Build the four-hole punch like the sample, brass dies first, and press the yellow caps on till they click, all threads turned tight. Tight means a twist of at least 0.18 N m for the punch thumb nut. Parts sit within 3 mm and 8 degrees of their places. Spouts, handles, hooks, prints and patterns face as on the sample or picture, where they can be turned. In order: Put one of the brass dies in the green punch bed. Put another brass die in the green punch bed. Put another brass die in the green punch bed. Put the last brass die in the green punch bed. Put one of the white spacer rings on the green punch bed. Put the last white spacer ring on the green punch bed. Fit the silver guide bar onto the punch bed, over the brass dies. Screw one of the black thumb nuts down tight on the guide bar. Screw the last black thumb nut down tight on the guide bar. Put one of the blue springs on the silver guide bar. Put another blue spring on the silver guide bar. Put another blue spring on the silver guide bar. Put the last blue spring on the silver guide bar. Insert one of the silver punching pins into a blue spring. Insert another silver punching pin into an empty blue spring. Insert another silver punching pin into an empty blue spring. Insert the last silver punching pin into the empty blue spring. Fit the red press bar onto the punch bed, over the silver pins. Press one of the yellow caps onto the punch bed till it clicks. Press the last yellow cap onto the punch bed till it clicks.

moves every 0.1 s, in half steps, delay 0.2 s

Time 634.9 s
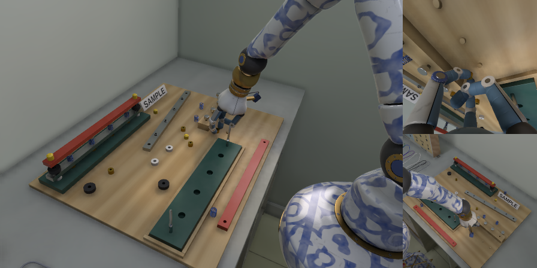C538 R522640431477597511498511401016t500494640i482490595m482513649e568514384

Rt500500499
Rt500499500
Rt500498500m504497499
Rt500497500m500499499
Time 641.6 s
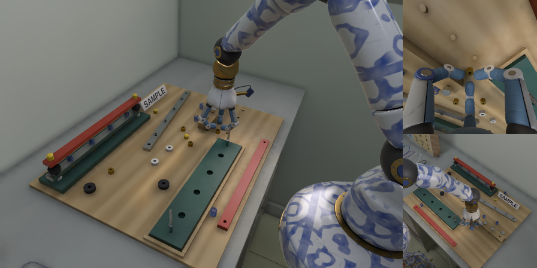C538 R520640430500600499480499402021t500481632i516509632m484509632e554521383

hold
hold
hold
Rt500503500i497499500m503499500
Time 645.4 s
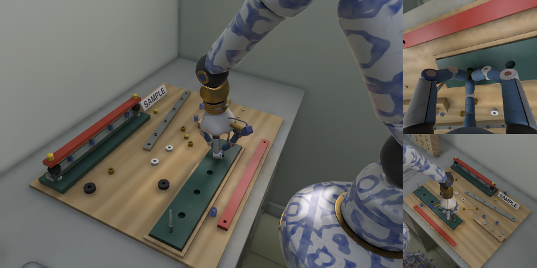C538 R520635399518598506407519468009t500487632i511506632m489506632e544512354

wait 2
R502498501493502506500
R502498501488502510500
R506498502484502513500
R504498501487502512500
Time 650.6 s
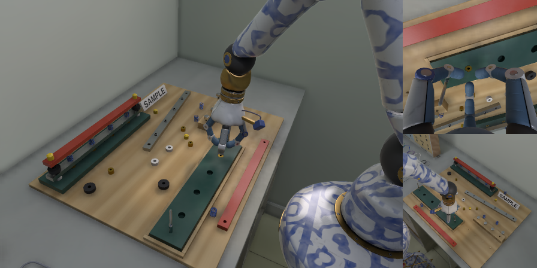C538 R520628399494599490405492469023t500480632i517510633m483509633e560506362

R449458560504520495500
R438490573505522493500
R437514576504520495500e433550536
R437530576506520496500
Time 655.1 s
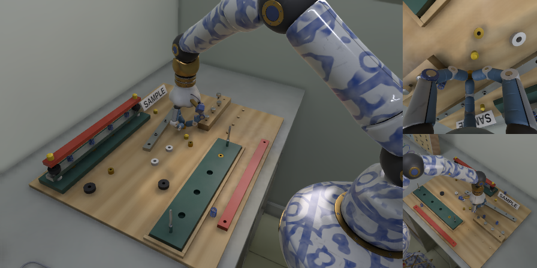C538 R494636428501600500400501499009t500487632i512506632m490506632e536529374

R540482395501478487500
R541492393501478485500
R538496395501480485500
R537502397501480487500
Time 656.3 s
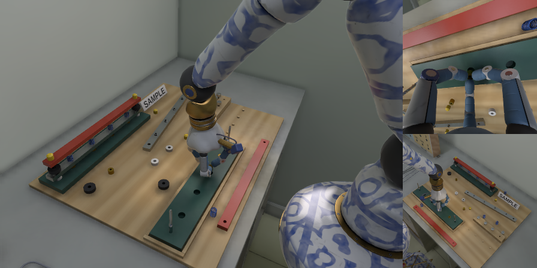C538 R511635381518598506407519468009t500487632i512506632m490506632e543511346

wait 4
R499502502
R501504503
R501506503
R502506501
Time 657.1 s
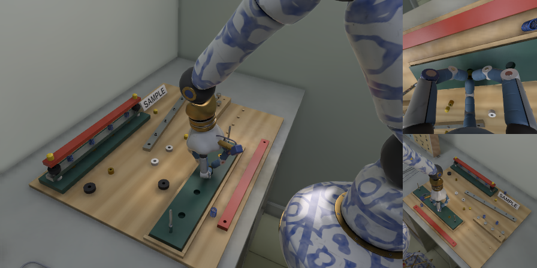C538 R511636382518598506407519468009t500487632i512506632m490506632e543512346

R500506500
hold
R498502499
R498500499
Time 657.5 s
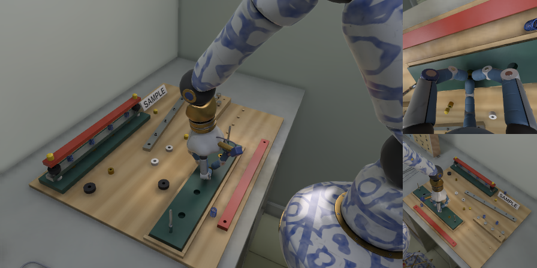C538 R512637382518598506407519468009t500487632i512506632m490506632e542512347

R496500499
hold
R498500499499500504500
R500502500497500507500t500503498m504499498
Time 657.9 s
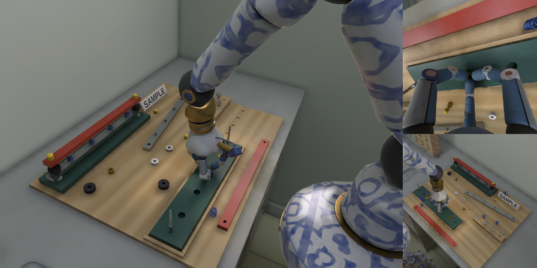C538 R511637382518598506407519468009t500487632i511506632m490506632e542512347

R502502501498500512500
R504502501497500514500
R504502501494500517500
R504502501494500515500
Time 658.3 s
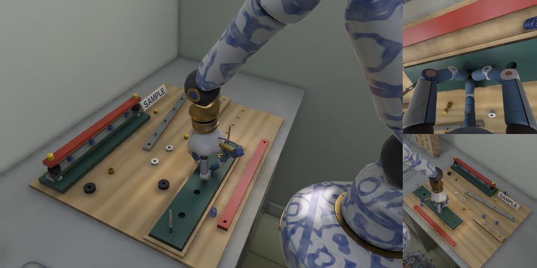C538 R511638382511599504406512468009t500487632i511507632m490506632e545511348

R502500501496500509500
hold
Rt500502499i499498499m502499499
hold
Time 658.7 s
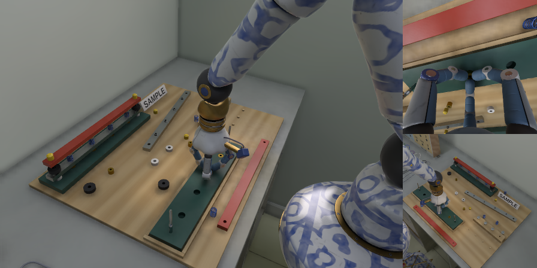C538 R511638382504600502405504468009t500487632i511507632m490506632e548509351

hold
Rt500501499i499499499m501500499
Rt500499500i500501500m500500499
Ri501501500m499500500
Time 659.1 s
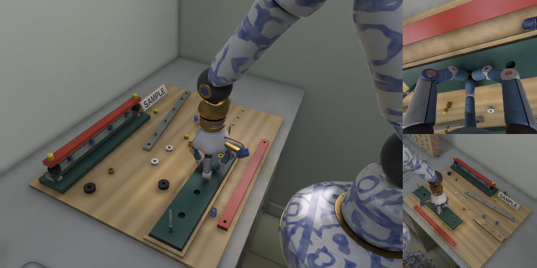C538 R511638382504600501405504468009t500487632i512506632m490506633e548509351

Rt500498500i502501500m498501500
Rt500494500i505503500m494503500
Rm494503500
hold
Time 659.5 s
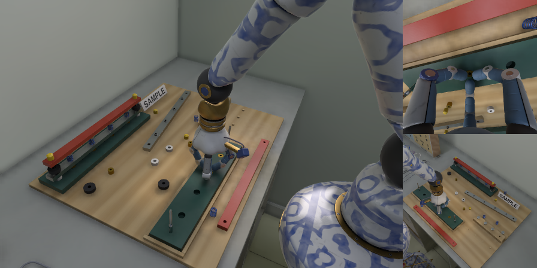C538 R511638382504600501405504468014t500484632i514508632m488507632e548509351

hold
hold
hold
R500490500
R499474502
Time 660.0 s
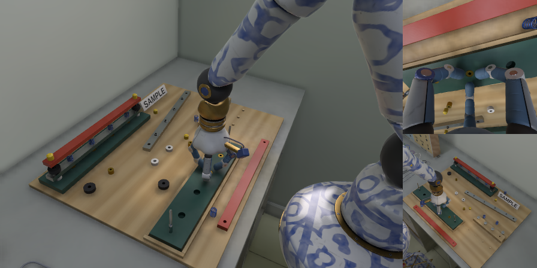C538 R511638382504600501405504468022t500481632i517510632m483509632e548509351

R493464519499496502500
R481462550499488502500
R470470578499482502500
R465482592499478502500
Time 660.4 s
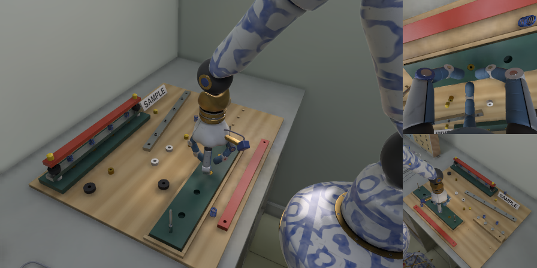C538 R510632386503600501407503464022t500481632i517510632m483509632e551508352

R466492590499478504500
R467500581499480504500
R472506568501482503500
R477512555501486503500
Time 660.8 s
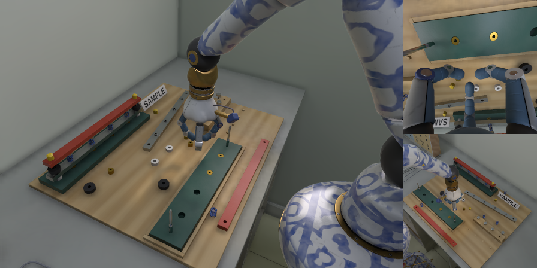C538 R502630404501600500413501451022t500481632i517510632m483509632e547513362

R485514539501490503500
R493514523
R496512509
hold
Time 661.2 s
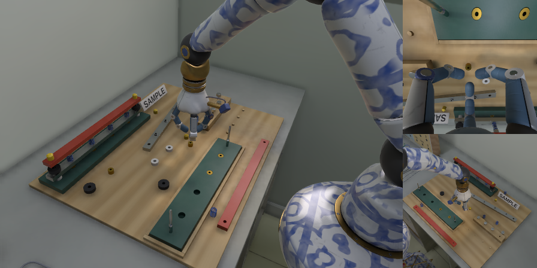C538 R499632413501600500417500444022t500481632i517510632m483509632e544518368

hold
hold
hold
hold
hold
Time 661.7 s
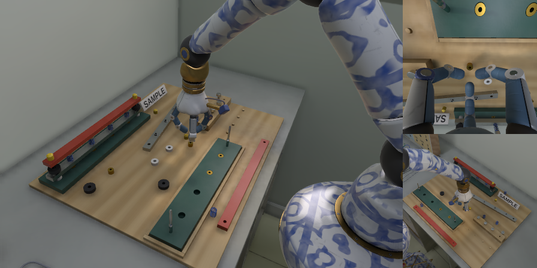C538 R498633413500600500417500444022t500481632i517510632m483509632e544518369

hold
R500510500
R500524500
R500536500
R500540500
R500532500
R502524501
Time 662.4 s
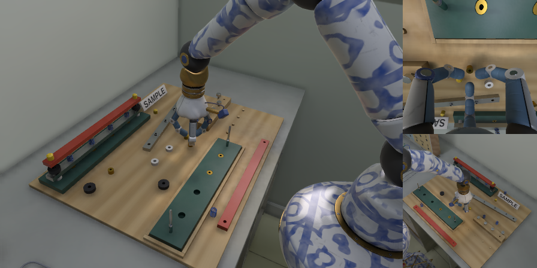C538 R498638413500600500417500444022t500481632i517510632m483509632e542521371

hold
R501504498
hold
R500500500
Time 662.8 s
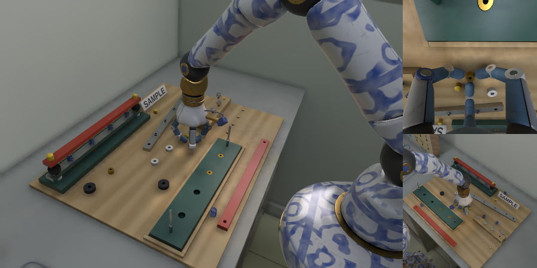C538 R499643413500600500417500444022t500481632i517510632m483509632e541523371

Rt500503500i498499500m502499500
Rt500505500i496498500m504498500
Ri496498500
Rt500504500i496498500m504498500
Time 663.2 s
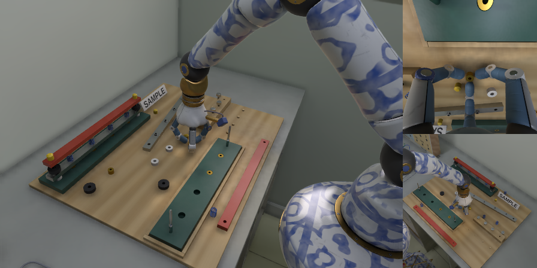C538 R499643413500600500417500444020t500482632i516509632m484509632e541523372

Rt500503500i496497500m504498500
Rt500504500i496497500m504498500
Rt500500499i499499499m502499499
Rt500501498i496498496m504498496
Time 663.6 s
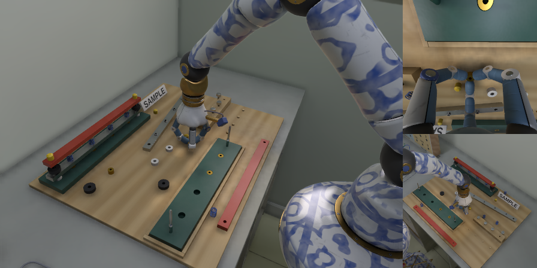C538 R499643413500600500417500444011t500487632i512507633m488507633e541523371

hold
Rm503498498
Ri497499498
hold
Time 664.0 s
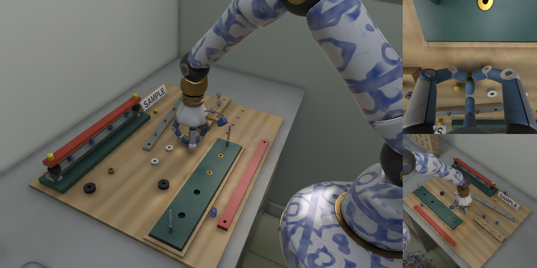C538 R499643413500600500417500444010t500486632i511506632m489506632e541523371

hold
R499480497
R501464487498498499500
R504458456494494498500
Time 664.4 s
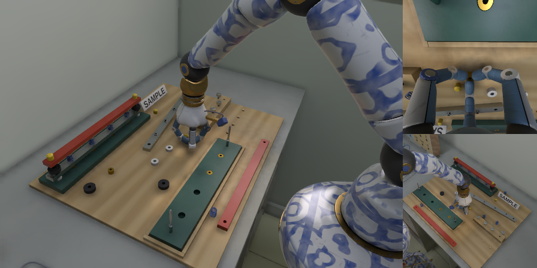C538 R499643413500600500417500444011t500486632i511506632m488506632e541522371

R508466424490488498500
R509474405488484498500
R509482398488484498500e516470459
R510488397488484498500
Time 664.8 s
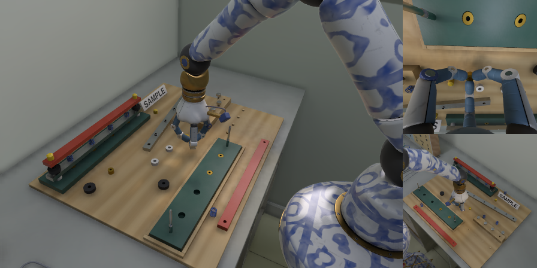C538 R500635402501600496420498440011t500486632i511506632m488506632e545515365

R508492396486484497500
R509498403486484497500
R508504411488484498500
R507506426490488498500
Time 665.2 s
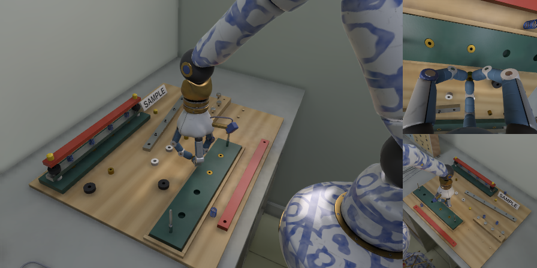C538 R502633381504599488428495431011t500486632i511506632m488506632e548511358

R505510442493490497500
R503512463494494498500
R502514477
hold
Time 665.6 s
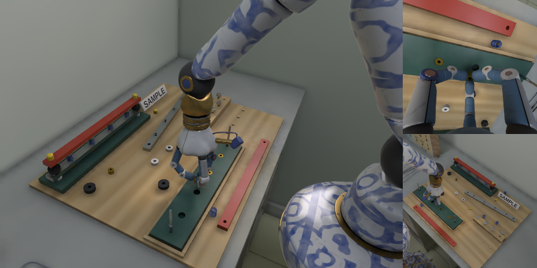C538 R503634366507598483434492425011t500486632i511506632m488506632e548510355

R499502497
hold
hold
hold
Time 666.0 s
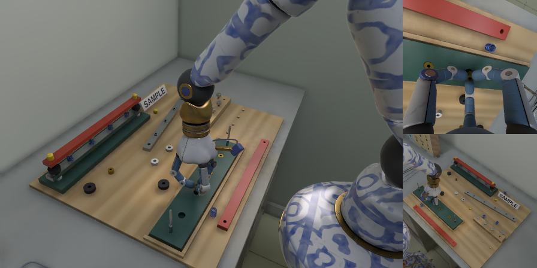C538 R503636364507598482434491425011t500486632i511506632m488506632e547511355

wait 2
R502506501
R502512501
R502512501i498499499m503498497
R501508498
R501506498
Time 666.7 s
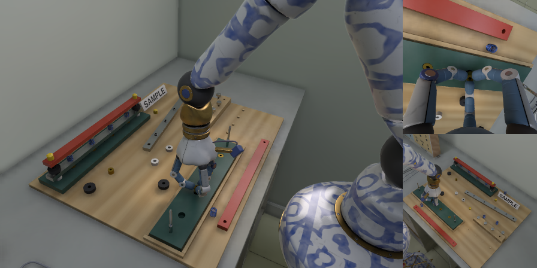C538 R504638365507598482434491425011t500486632i511506632m488506632e546511356

R500504500
R499502502
R499500504
Rm503499499
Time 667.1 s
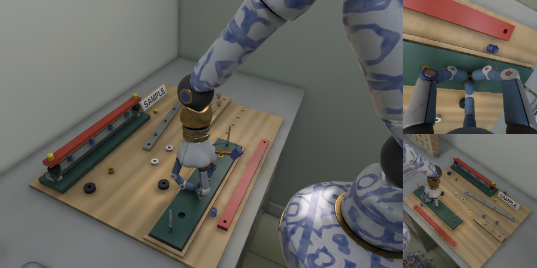C538 R503638364507598482434491425010t500487631i512506632m488506631e546512356

R500500504
R501502503504500501500i498498499
R500502500507500503500
R501502498511500504500i497498498
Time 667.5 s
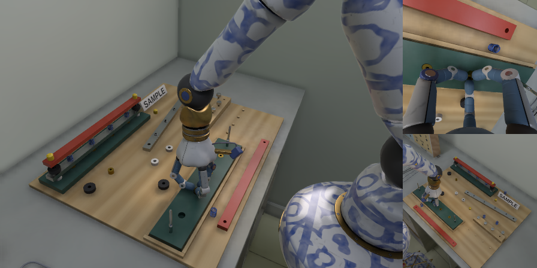C538 R503639365506598483434491425010t500487631i512507632m489506632e546512356

R501502496515500506500
R501502496517500506500
R503502497516500504500t500500501i498499499m502499499
R501500498510500502500
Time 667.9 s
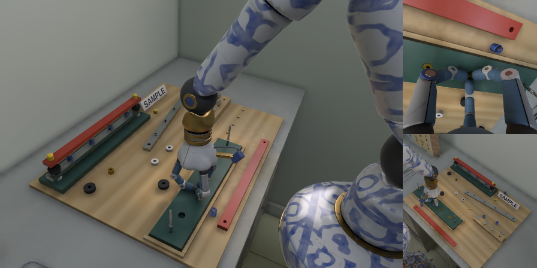C538 R503639365503600493434496425010t500487631i511506632m488506632e547510352

hold
Rm502500499
Rt500500499
hold
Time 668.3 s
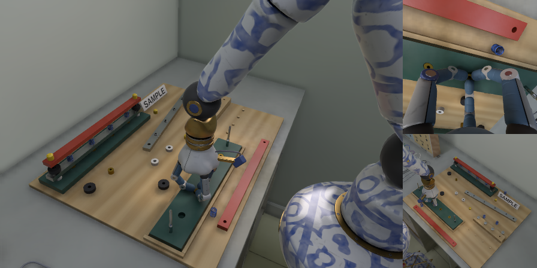C538 R503639365502600497434499425010t500487632i511506632m489506632e547510349

hold
Ri499500499m501500499
Rt500500501i499500500m500499500
Rt500499501i501501500m499501500
Rt500498500i502501500m498501500
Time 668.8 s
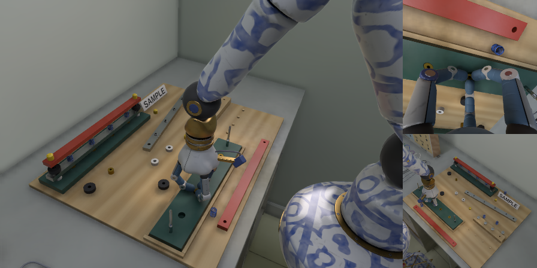C538 R503639365502600497434499425010t500487631i511506632m489506632e547510349

Rt500495500i505503500m495503500
Rt500495500
Ri504502501
Rm498501501
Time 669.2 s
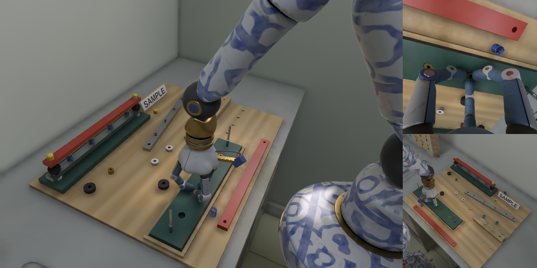C538 R503639365502600497434499425017t500483632i514508632m486508632e547510349

hold
hold
R500486500
R495466502
R470454510
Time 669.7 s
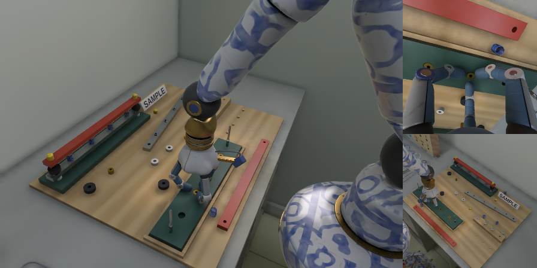C538 R503639365502600497434499425022t500481632i517509632m483509633e547509349

R432456521502496501500
R402468531502494501500
R390480535502494501500
R390488537501496503500e439550513
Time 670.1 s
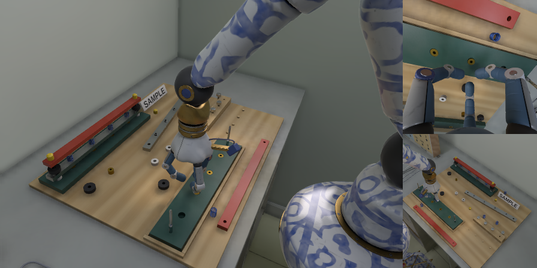C538 R494630368501600498436499423022t500481632i517509632m483509633e546510349

R390496535501496503500
R390502535503494503500
R395508535
R404512532503496503500
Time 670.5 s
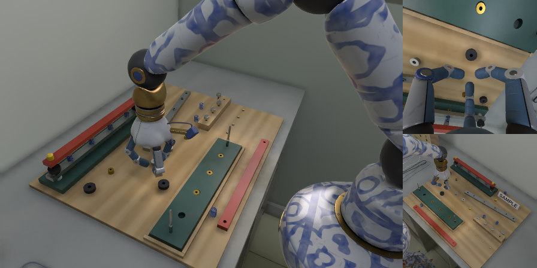C538 R471629375502600498438500421022t500481632i517509632m483509633e532522353

R420514525501496503500
R442516518501496503500
R465518512
R483514506
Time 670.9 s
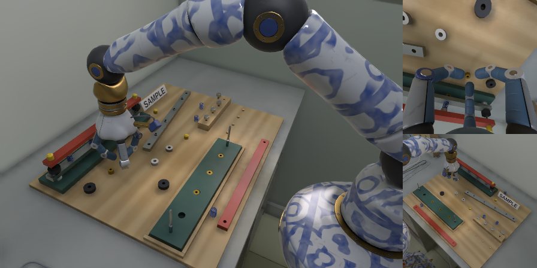C538 R452631381501600499441500419022t500481632i517509632m483509633e522537356

hold
hold
R500500500
hold
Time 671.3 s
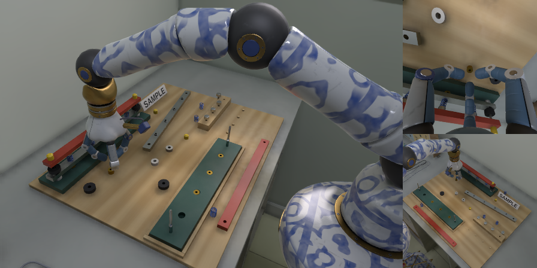C538 R449633382500600500441500419022t500481632i517509632m483509633e521540357

hold
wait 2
R497506501500488500500
R496510500500476500500
R493514502500470500500
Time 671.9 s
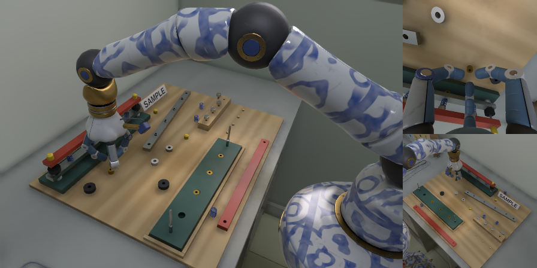C538 R449634382500600500444500417022t500481632i517509632m483509633e520540357

R495516502500470500500
R496526500500476500500
R497532501500486500500
R498532499500494500500
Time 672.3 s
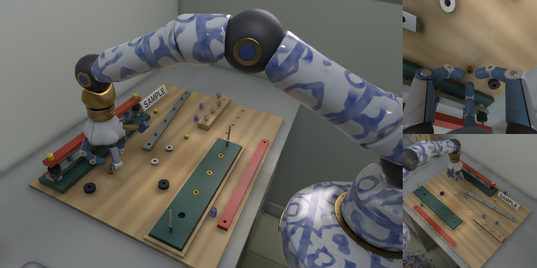C538 R448638382500600500461500408022t500481632i517509632m483509633e519544359

R500524500
R500514500
R500504500
R500500500
